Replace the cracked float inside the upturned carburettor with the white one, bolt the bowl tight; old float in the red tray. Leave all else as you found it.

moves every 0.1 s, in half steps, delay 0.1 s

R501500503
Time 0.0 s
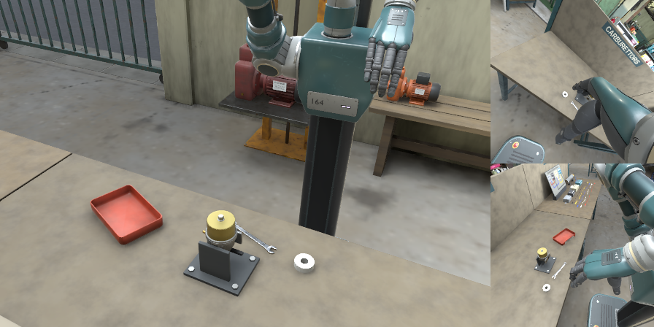C534 R577583448500600500463500407096t515488623i521606624m504606625r487607622l472604602e504530478

Rm500498500
Ri498500500m500481499r500489501l500498501
Ri496500500m500456485r500458494l502476507
Ri495500500m502445462r502437467l506446496
Rm502460457r503451448l507440468
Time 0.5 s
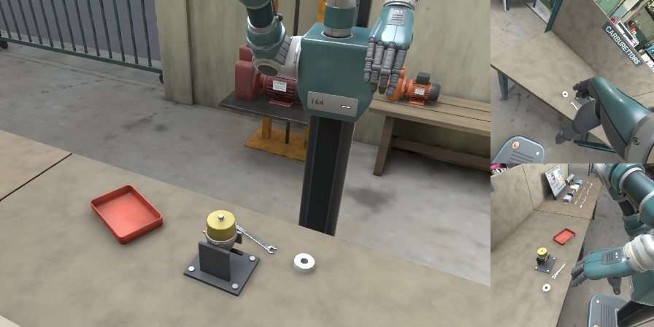C534 R577583448500600500463500407085t515488623i518605624m504571617r487575620l473588608e504530478

Ri498500500m502484470l505463455
Rl501490466
Rm500499494l500500486
Ri500499500m500500495r500500495l500501494
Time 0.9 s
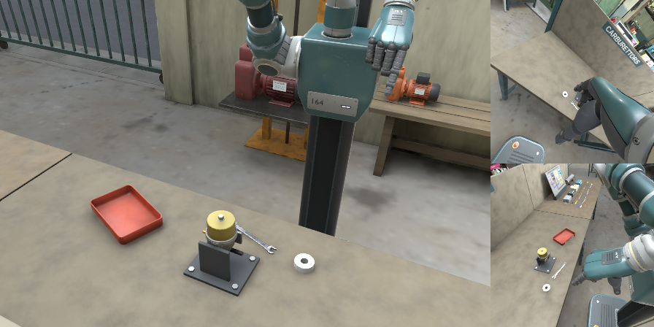C534 R577583448500600500463500407072t515488623i515605624m506544578r490540571l478538564e504530478

R491504495500506500500t500506501i500494501e495496509
R473512485499514502500t500511501i500489501e489488522
R450522472499524502500t500512501i500486498e478490523
R430530461497534501500t500511499i500486492e469500511
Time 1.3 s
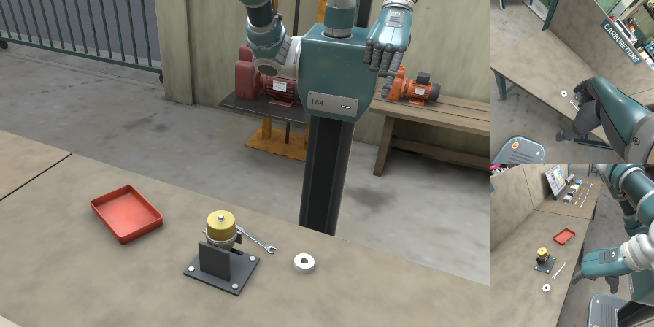C534 R573584446500600500458500409059t515496624i515596625m506544574r490540566l479539560e502529481

R418534455498540499500t500511493i500487484e462512501
R414534454500540500500t500513485i500489486e461516496
R416534455500540500500t500510484i501490491e464518495
R416534455499542502500t501509489i502490497e468518494
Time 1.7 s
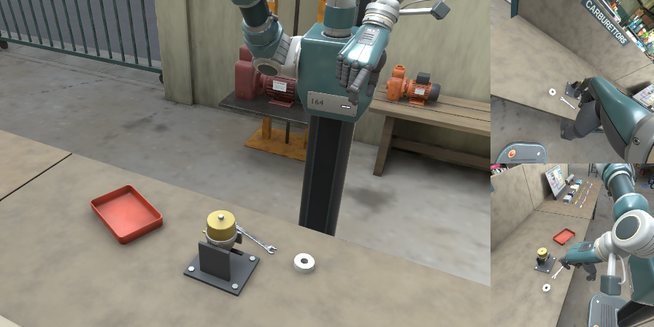C534 R557591437500600500435501424033t516513614i516577609m506544574r490540566l479539560e494532481

R418536453499542502500t501511495i501490499e471520493
R418534453499540502500t501510498i500495500
R418534453499540502500t501510500i500495501
R416534455499542502500t500499499i501497499l500500499
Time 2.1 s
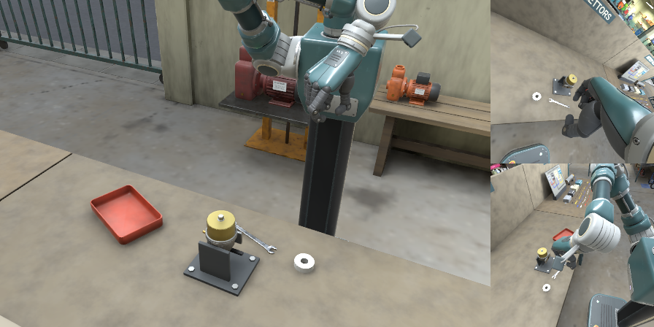C534 R539599428500600500416500445016t517525606i517567608m506544574r490540566l479539560e488536479

R416536453498542499500t500506497i502489495m500500498r500500498l500500498
R416538453498540499500t500499500i500499500m500500501r500501500l501500500
R418538455499540502500t500501501m500500501
R418538455499540502500t500500501i499501502r500500501l500500501
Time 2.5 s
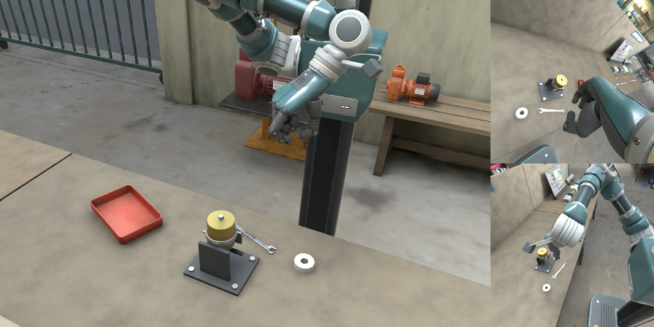C534 R521606418501600500404501471010t517528605i518562606m506544574r490540566l479539559e483542476

R418540453499540502500t501509497i502491496m500500497r500500498l500500498e487528481
R416542453498540499500t501502500i500501500m500499500r499500500l499500500
R418546453498540499500m500500501l500500501
R419550456499540502500r500500501
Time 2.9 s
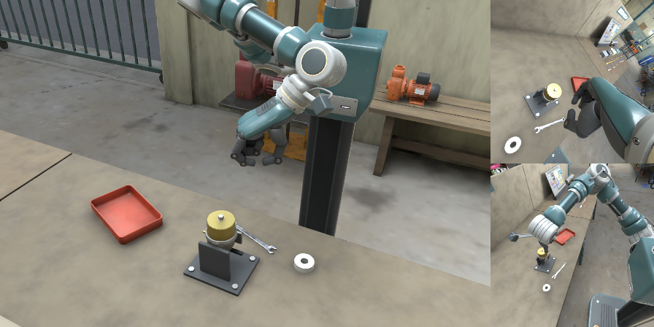C534 R504615409501600500400501499005t518532605i519561606m506543573r490540565l478539559e480549472

R434548463499534502500t500498501l501500500
R454540473499524502500
R475526486500514500500
hold
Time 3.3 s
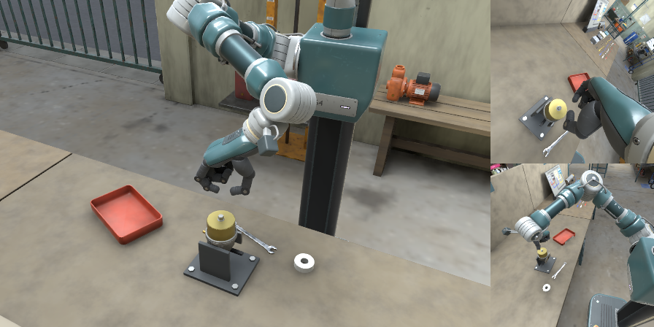C534 R491624402500600500402500520010t518529606i518564607m506544574r490540566l479539559e479556468

hold
R503498503
hold
R504502501497504501500
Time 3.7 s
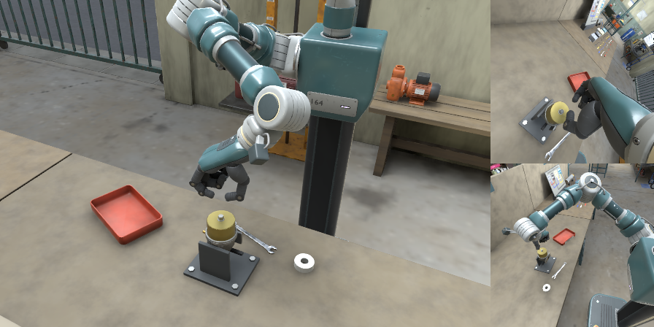C534 R490625402500600501402500522010t518529606i518564607m506544574r490540566l479539559e479556467

R504510501497518501500
R505520504500532500500
R505526504500540500500
R505526504500548500500
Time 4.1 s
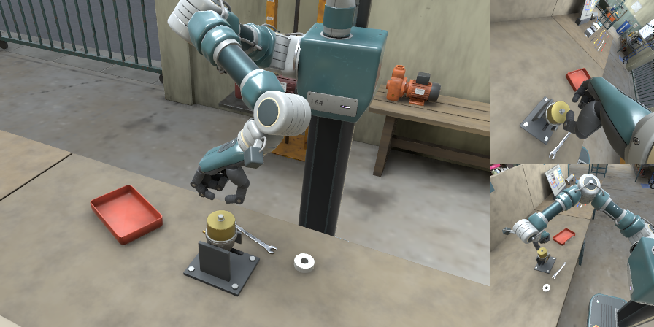C534 R491627402500600500407500536010t518529606i518564607m506544574r490540566l479539559e481559464

R506516502500570500500
R506508502500592500500
R506502500500602500500e528540465
R504502499500606500500e526534470
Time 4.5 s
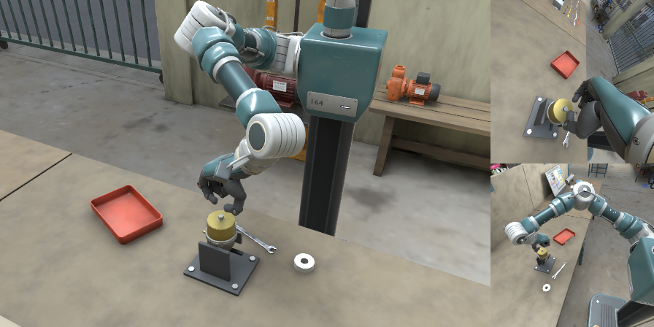C534 R491631402500600500437500578010t518529606i518564607m506544574r490540566l479539559e485566458

R502502501500606500500e524524476
R502502501500606500500e513522485
R504500499500606500500
R504500499500606500500e465534506
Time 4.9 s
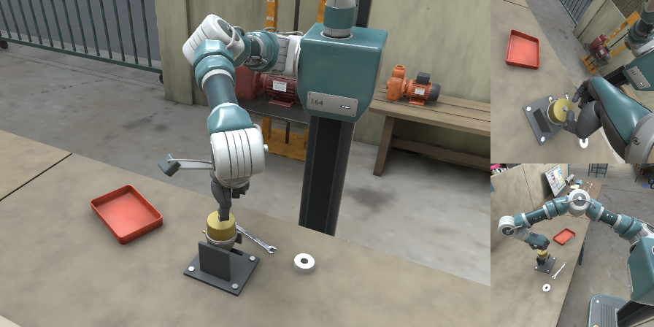C534 R491631402499600500506500600010t518529606i518564607m506544574r490540566l479539559e487570455

R502500501501606498500
R499502502500606500500
R500500500498606499500
R502500501498606499500
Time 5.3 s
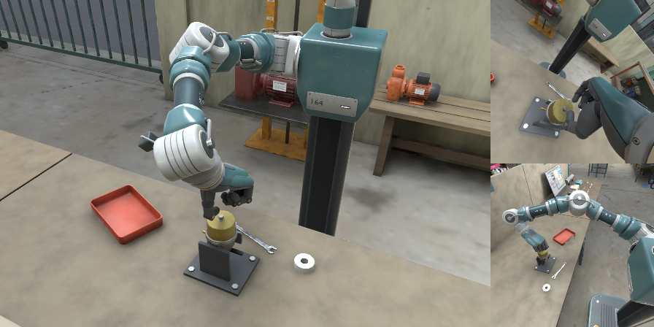C534 R491632401499600500572500570010t518529606i518564607m506544574r490540566l479539559e475572462

R502498501498608499500e420486574
R501500503500608500500e420492582
R499500502499606502500
R501500503497596501500e443484581
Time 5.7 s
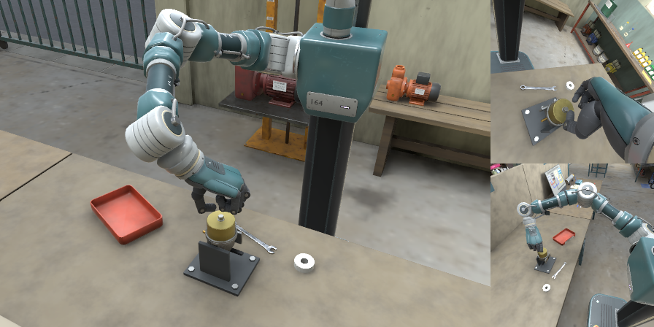C534 R491632401500600501600500503010t518529606i518564608m506544574r490540566l479539559e460568478

R504500501498562499500
hold
hold
hold
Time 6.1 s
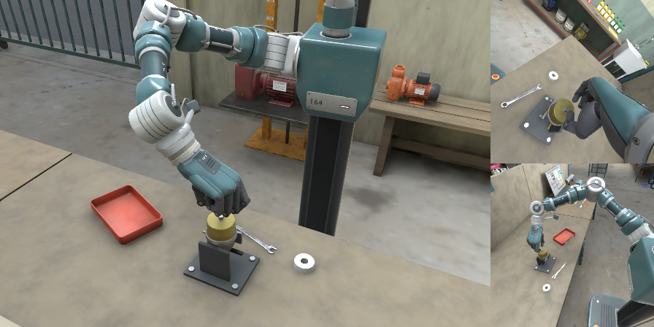C534 R491632401501600500594500467010t518529606i518564608m506544574r490540566l479539559e456567484

hold
hold
R503498503499500502500
R503496503
